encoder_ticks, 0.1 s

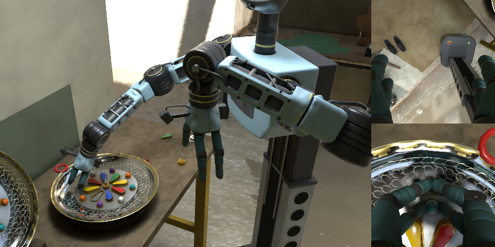R joints 68 12 -92 46 55 -55 148, 667 -138 86, 43 -8 -90, -18 -98 0, 0, tips 18 -9 130, 19 6 130, -19 14 130, -19 -17 131. L joints 161 75 -131 118 118 -107 131, 353 325 457, 0 0 -100, 0 -100 0, 112, tips 19 66 131, 19 -66 131, -19 -66 131, -19 66 131. Torso joints 806. Base. Camera 567 944 919, -24 -83 -50, -96 27 1
2821,2186,1006,2571,2675,1427,3726,0,18,-9,130,19,6,130,-19,14,130,-19,-17,131,3879,2897,555,3394,3387,829,3544,112,19,66,131,19,-66,131,-19,-66,131,-19,66,131,806,0,0,2048

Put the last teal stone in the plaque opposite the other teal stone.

2821,2187,1006,2572,2675,1427,3727,25,18,-22,131,19,22,132,-19,20,131,-19,-20,132,3879,2897,555,3394,3387,829,3544,112,19,66,131,19,-66,131,-19,-66,131,-19,66,131,806,0,0,2048
